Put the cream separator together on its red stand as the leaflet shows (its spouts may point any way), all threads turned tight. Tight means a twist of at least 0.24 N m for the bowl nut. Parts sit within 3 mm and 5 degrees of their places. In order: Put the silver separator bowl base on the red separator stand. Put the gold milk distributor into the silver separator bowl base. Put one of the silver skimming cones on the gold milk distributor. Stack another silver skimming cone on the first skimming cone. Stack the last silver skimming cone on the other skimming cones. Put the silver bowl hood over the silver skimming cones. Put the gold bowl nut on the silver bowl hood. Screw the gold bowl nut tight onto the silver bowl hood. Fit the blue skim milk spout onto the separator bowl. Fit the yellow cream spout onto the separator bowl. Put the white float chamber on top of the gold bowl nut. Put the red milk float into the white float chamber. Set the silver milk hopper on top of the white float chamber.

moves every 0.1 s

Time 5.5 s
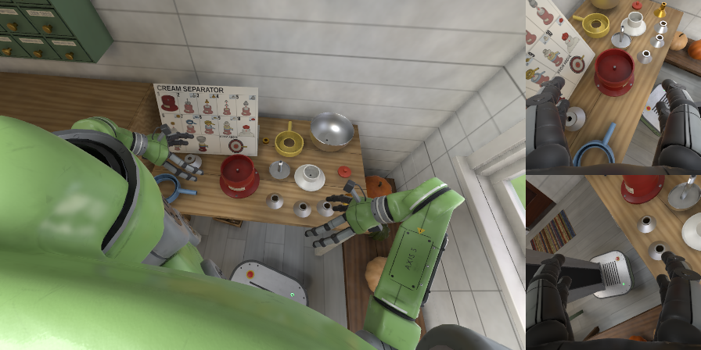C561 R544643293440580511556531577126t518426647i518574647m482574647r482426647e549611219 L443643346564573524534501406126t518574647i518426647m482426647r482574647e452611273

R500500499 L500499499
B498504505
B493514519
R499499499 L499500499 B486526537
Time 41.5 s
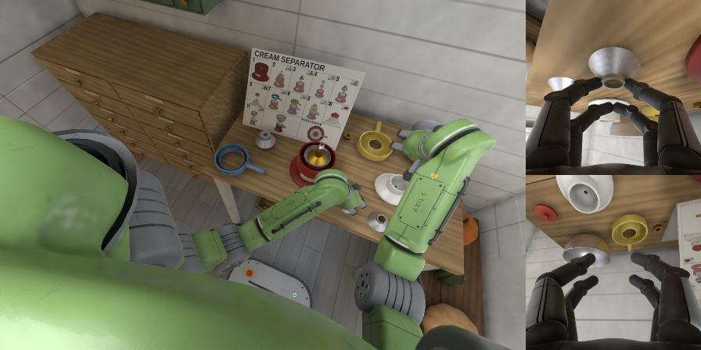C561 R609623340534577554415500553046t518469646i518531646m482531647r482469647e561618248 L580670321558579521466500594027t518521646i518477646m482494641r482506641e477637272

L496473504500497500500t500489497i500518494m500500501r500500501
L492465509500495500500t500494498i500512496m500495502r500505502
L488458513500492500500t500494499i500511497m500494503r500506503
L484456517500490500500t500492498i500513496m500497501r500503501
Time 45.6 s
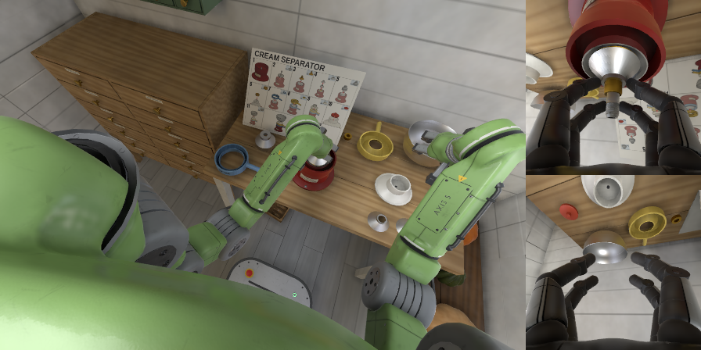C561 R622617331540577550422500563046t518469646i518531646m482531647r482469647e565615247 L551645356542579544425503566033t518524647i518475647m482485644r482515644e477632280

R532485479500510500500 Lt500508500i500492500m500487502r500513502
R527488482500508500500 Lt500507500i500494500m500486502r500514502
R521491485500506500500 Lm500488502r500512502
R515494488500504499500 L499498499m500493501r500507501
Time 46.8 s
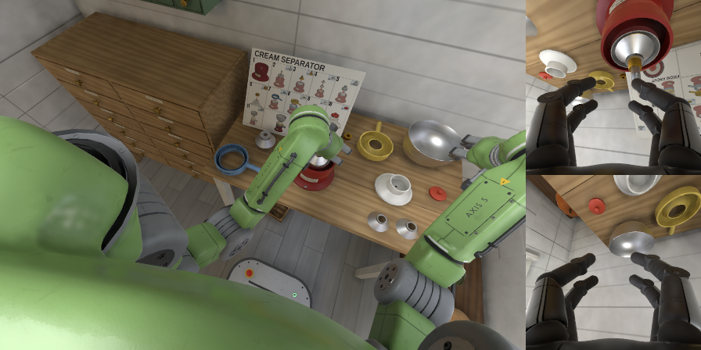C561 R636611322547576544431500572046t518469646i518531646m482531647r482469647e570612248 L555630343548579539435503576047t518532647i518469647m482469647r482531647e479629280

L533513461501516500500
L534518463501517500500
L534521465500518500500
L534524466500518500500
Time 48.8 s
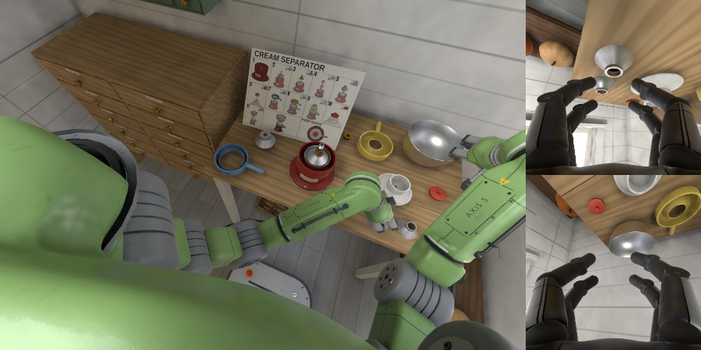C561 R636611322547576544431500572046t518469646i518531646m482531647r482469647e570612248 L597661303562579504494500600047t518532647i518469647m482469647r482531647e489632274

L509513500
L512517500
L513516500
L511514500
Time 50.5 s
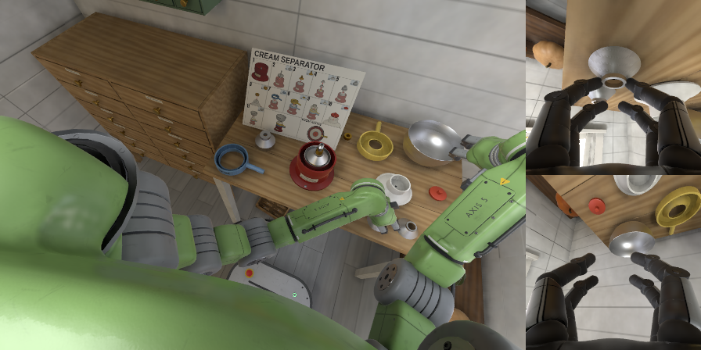C561 R636611322547576544431500572046t518469646i518531646m482531647r482469647e569612248 L605671303562579504494500600028t518522646i518478646m482488643r482512643e494631275

L496480502500499500500m500509497r500491497
L491473507500496500500i500520493
L485468513500493500500i500521493
L479464519500491500500
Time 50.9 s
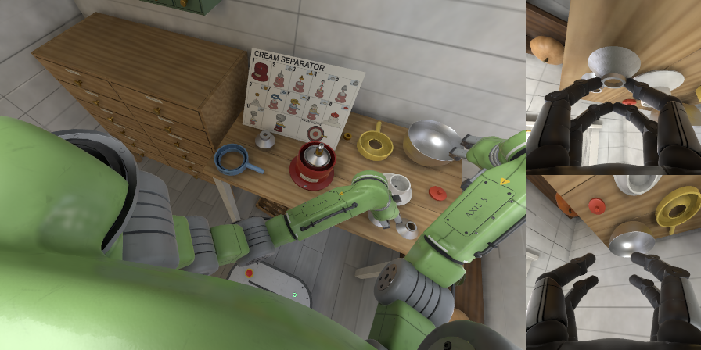C561 R636611322547576544431500572046t518469646i518531646m482531647r482469647e569612248 L601661307561579507489500599027t518521646i518478646m482494641r482506641e493631276

L475460523500488500500
L472459526500486500500
L471460527500485500500e497496506
L470463529500484501500e499496507
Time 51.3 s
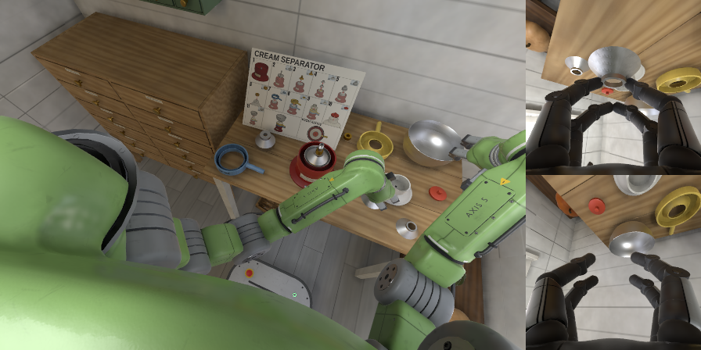C561 R636611322547576544431500572046t518469646i518531646m482531647r482469647e570612248 L591644317560578518471500596027t518522646i518478646m482494641r482506641e490629277

L469465529500484501500e500495507
L467467531500483500500
L466470532500483500500
L464474533500484501500
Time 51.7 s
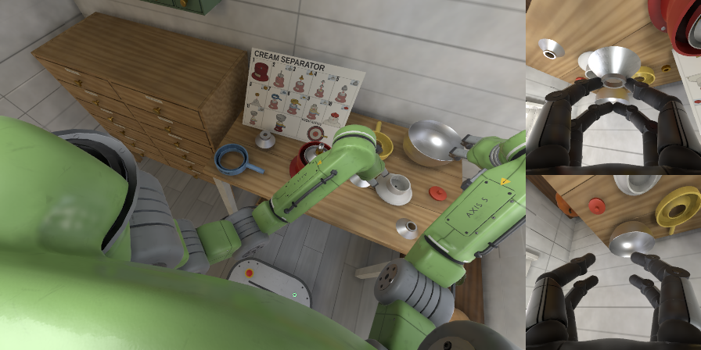C561 R636611322547576544431500572046t518469646i518531646m482531647r482469647e570612248 L577631331554578531449500586027t518522646i518478646m482494641r482506641e489627280

L463477535500484501500
L462482537500484501500
L463487536500486500500
L466493533500489500500
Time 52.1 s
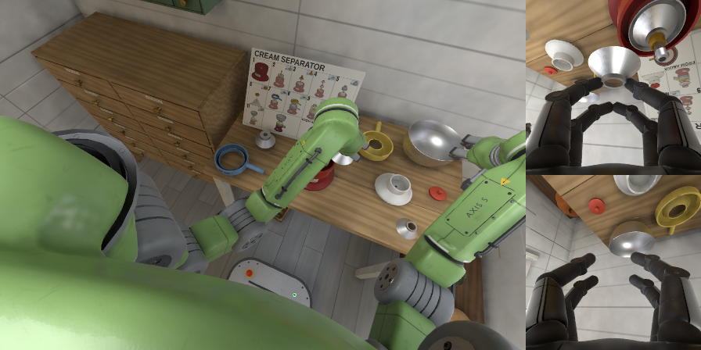C561 R636611322547576544431500572046t518469646i518531646m482531647r482469647e570612248 L562623346546579541432501574027t518522646i518478646m482494641r482506641e487624284

L470498528500491500500
R499499499 L476501522501493501500
L482503516501495501500
L490502508
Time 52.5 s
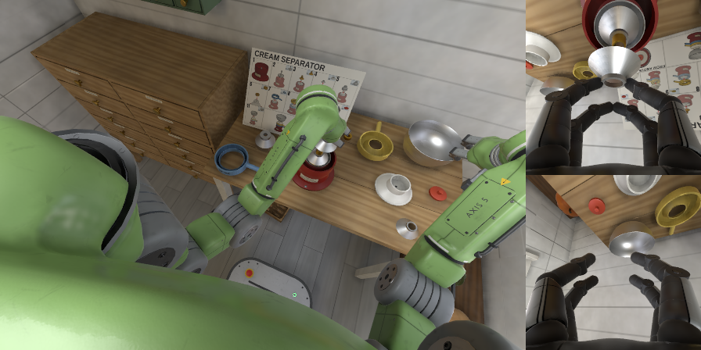C561 R636611322547576544431500572046t518469646i518531646m482531647r482469647e570612248 L552624356541579546425500566027t518522646i518478646m482494641r482506641e484624286

L496501502
hold
L499500499500499500500
L499499499
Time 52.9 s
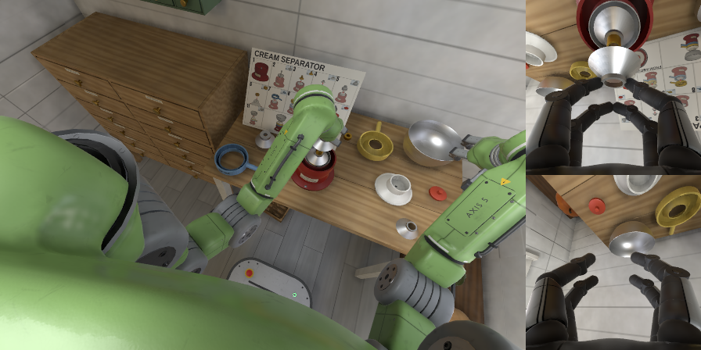C561 R636611322547576544431500572046t518469646i518531646m482531647r482469647e570612248 L551624357540579546424500566027t518522646i518478646m482494641r482506641e484624286

hold
L499499499500500499500
L499501499501500497500
L498505499502500495500
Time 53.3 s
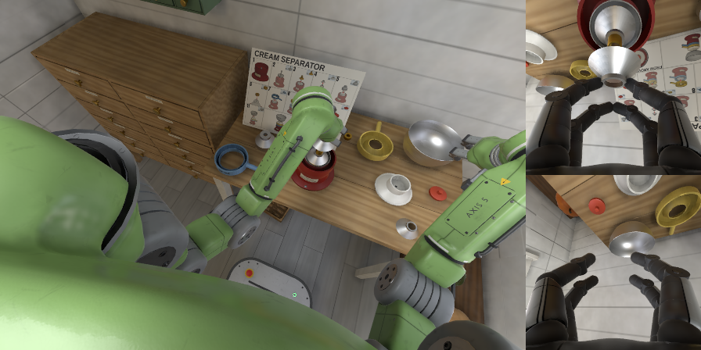C561 R636611322547576544431500572046t518469646i518531646m482531647r482469647e570612248 L551624356542578547424501565027t518522646i518478646m482494641r482506641e483625286

L498513499
L498521499
L499527499
L499528499
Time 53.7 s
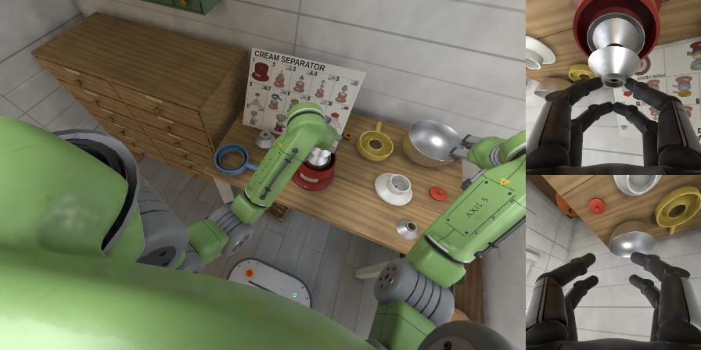C561 R636611322547576544431500572046t518469646i518531646m482531647r482469647e570612248 L551634357543576548424502565027t518522646i518478646m482494641r482506641e479629282

L499523499
L499518499
L499514499
L499512499
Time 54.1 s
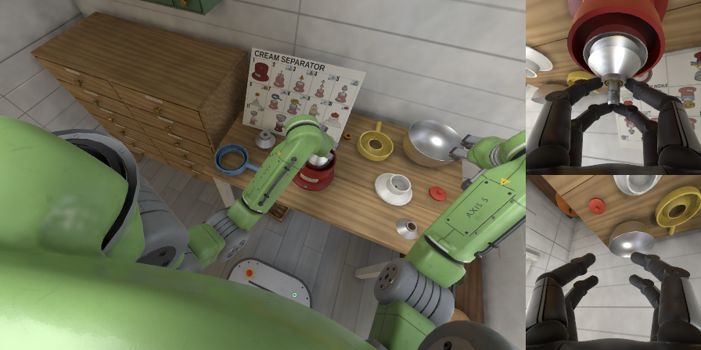C561 R636611322547576544431500572046t518469646i518531646m482531647r482469647e570612248 L551641356544576548424502565027t518522646i518478646m482494641r482506641e477632280

L499507499
L499502500
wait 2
Lt500489496i500515495m500503499r500497499
Lt500496499i500505499m500501500r500499500
Lt500501500i500499500m500499500r500501500
Li500499500m500499500r500501500
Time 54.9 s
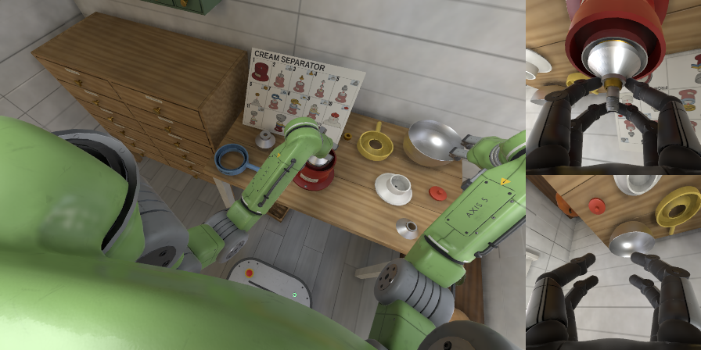C561 R636611322547576544431500572046t518469646i518531646m482531647r482469647e570612248 L551643357544576548424502565029t518522647i518477647m482493642r482507642e476633279

Lt500502500i500498500m500498500r500502500
Lt500502500i500498500m500497500r500503500
Lt500506500i500495500m500491502r500509502
Lt500509500i500492500m500482504r500518504
